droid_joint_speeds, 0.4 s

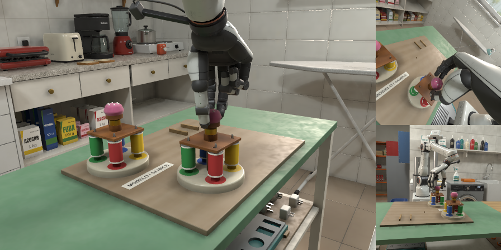R joints -29 1 108 -67 100 81, 507 94 160, 0 0 -100, 26 -96 0, 51, tips 21 30 176, 33 103 178, 9 103 178, -14 57 86, -30 56 77. Torso joints 370. Camera 157 641 339, 57 -76 -30, -81 -59 -2

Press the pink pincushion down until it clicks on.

[0.01, 0.00, -0.02, 0.00, 0.02, -0.03, 0.61, 0.000, 0.000, 0.000, 0.000, 0.000, 0.000, 0.000, 0.000, 0.000, 0.000, 0.001, 0.010, -0.001, 0.001, 0.013, 0.000]
